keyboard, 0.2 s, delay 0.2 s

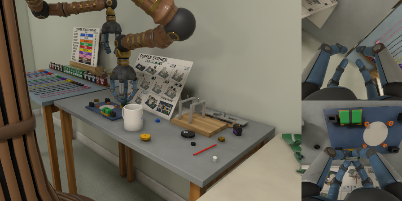R -135 387 1202, -1 100 0, 6 0 100, 14, tips 0 -18 177, 16 -3 177, -3 16 177, -17 3 177. L -242 186 1580, 0 100 0, -76 0 -65, 42, tips 0 31 179, 31 0 179, 0 -31 179, -31 0 179. Base. Camera 452, 0 31 95, 100 -1 0

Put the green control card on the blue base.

R> x14
